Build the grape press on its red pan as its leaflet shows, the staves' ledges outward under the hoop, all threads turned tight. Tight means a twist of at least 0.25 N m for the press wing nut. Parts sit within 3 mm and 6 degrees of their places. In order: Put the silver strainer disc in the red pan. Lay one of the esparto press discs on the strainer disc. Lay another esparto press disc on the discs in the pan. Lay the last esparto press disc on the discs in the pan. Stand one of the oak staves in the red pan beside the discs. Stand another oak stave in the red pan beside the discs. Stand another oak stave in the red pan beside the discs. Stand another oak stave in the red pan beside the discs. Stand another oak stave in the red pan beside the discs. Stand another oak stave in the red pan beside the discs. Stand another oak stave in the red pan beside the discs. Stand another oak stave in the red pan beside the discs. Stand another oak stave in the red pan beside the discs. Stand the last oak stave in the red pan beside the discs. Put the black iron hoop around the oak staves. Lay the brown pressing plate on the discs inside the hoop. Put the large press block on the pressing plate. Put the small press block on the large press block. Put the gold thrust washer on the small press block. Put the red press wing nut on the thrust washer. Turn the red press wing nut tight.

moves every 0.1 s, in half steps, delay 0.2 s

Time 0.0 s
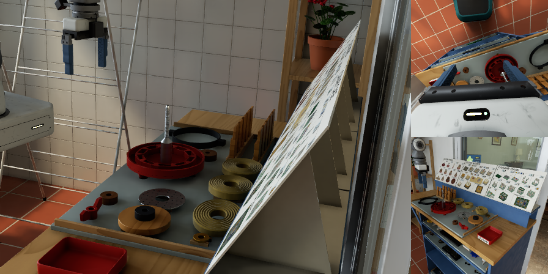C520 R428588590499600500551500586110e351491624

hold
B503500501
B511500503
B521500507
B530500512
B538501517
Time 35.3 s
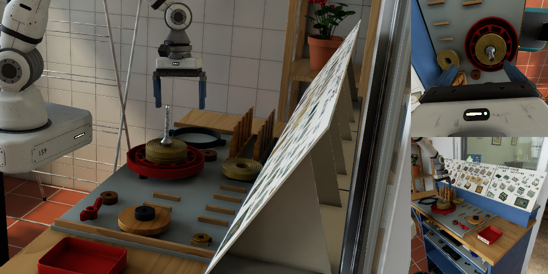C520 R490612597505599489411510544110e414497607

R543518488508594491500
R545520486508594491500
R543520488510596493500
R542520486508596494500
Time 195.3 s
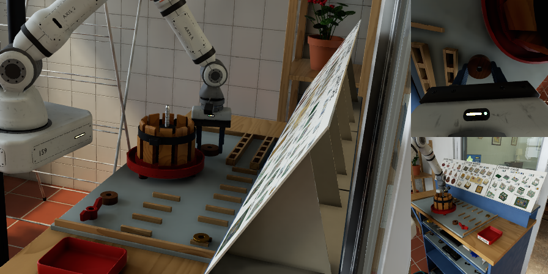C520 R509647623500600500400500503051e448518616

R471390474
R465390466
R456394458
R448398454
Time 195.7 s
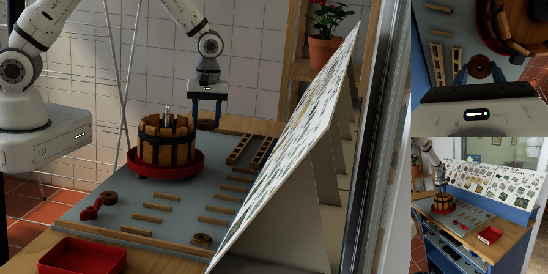C520 R505628619501600500400501503051e437509614

R440406447
R438414444498500501500
R440428443
R442444446
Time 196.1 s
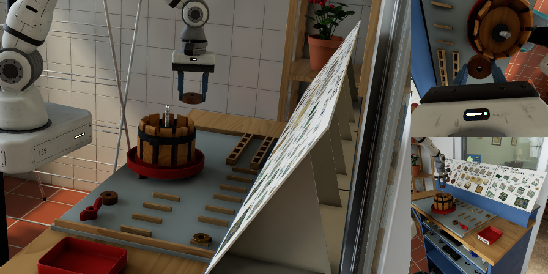C520 R492605607501600500400501503051e413497608

R451472454
R460500463
R476528475
R486544485
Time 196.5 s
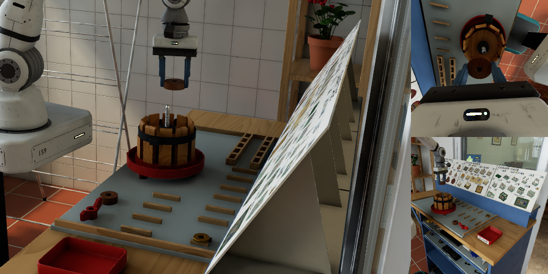C520 R482598598500600500400500503051e401493606

R494542495
R499528498
R500514500
R500504500
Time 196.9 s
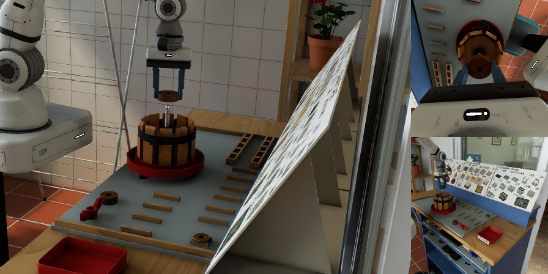C520 R480606596500600500400500503051e404494605

hold
hold
hold
R500500500
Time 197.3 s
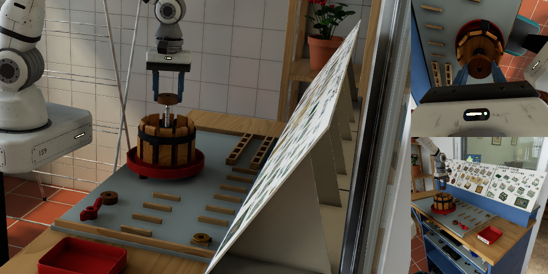C520 R480607596500600500400500503051e404494605

R500504500
R502508499
R502510499
R500508500
R498508501
R500508500
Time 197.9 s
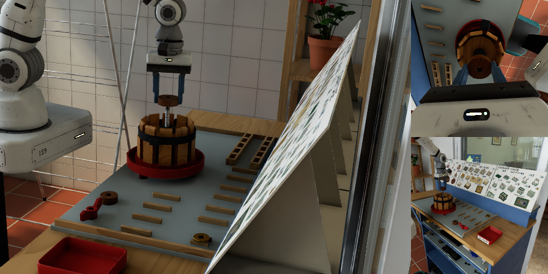C520 R480608596500600500400500503051e405494605

R500510500
hold
R500504500
R500500500
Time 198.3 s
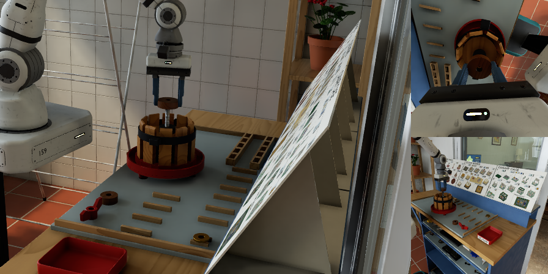C520 R480610596500600500400500504051e406495605

hold
hold
R500506500
R500516500
R500532500
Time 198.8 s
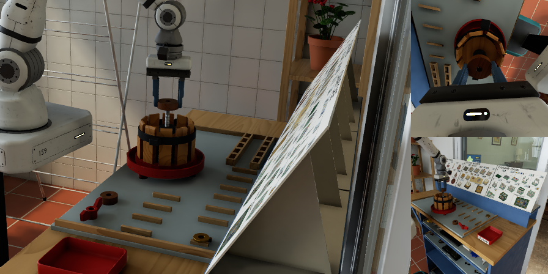C520 R480610596500600500400500504051e407495605

R500542500
R500544500
R500538500
R500528500
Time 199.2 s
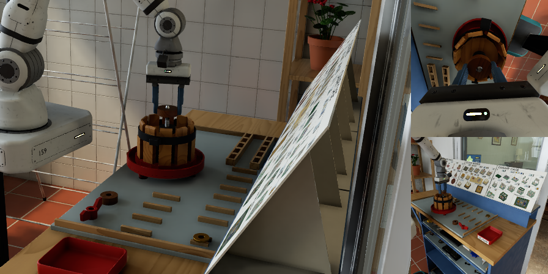C520 R480617596500600500400500504051e412497604

R500518500
R500508500
R500502500500500500517
hold
